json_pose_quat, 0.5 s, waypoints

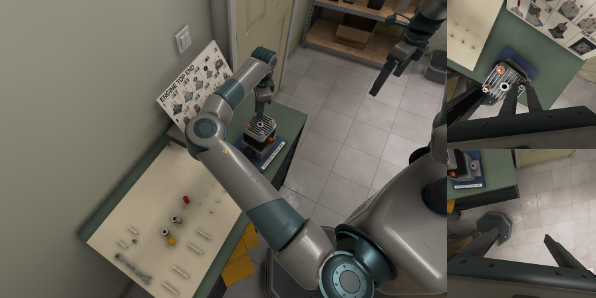R 354 -401 327, 0 0 -100, 0 -100 0, 128. L 622 -60 190, 0 0 -100, 86 -52 0, 21. Base. Camera 168 412 988, 44 -27 -86, -62 -78 -6
{"right": {"position": [0.354, -0.401, 0.327], "rotation": [0.001, -1.000, 0.000, 0.001], "gripper": 0.128}, "left": {"position": [0.622, -0.060, 0.190], "rotation": [0.000, 0.871, 0.491, 0.000], "gripper": 0.021}, "base": [0.000, 0.000, 0.000]}

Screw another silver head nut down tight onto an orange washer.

{"right": {"position": [0.354, -0.402, 0.327]}, "left": {"rotation": [0.000, 0.887, 0.461, 0.000], "gripper": 0.000}}
